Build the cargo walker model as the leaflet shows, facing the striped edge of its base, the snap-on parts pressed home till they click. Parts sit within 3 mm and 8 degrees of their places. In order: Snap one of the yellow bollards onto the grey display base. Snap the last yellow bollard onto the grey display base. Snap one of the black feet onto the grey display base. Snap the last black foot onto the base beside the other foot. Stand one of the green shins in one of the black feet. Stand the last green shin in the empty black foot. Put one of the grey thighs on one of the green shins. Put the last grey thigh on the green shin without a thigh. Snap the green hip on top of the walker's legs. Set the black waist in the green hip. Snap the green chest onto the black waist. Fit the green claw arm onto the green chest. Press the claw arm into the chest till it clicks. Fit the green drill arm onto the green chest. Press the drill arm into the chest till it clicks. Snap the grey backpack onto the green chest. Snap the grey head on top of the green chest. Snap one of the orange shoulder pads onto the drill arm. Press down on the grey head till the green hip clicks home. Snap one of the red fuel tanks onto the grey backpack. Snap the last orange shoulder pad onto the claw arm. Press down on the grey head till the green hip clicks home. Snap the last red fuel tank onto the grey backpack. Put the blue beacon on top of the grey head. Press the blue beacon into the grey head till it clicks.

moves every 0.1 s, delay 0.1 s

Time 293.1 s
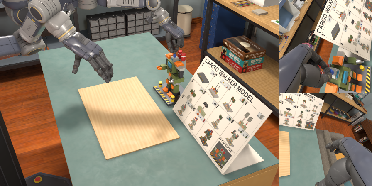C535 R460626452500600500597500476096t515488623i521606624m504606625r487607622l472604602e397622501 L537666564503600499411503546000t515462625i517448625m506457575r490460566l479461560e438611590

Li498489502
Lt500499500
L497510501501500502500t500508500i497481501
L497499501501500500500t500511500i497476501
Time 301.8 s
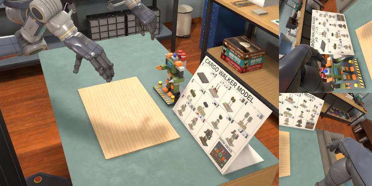C535 R461626452500600500597500476096t515488623i521606624m504606625r487607622l472604602e397622501 L506644559521596517432502573029t515483625i515423625m506457574r490460566l479461560e411593608

done
